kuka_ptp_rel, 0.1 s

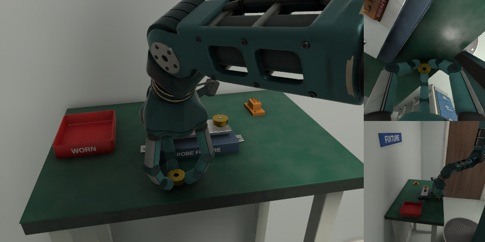R joints -66 -4 88 -22 -49 -145, 244 287 20, 0 0 -100, -76 -65 0, 22, tips 0 -19 151, 16 9 152, -18 10 152. Torso joints 823. Base. Camera -102 129 326, 81 34 -48, 37 -93 -4

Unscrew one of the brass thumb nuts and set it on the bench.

GRIP(8.3)
SET_thumb({thumb_x 0.0, thumb_y -7.0, thumb_z 4.0})
SET_index({index_x 10.0, index_y 5.0, index_z 7.0})
SET_middle({middle_x -11.0, middle_y 6.0, middle_z 7.0})
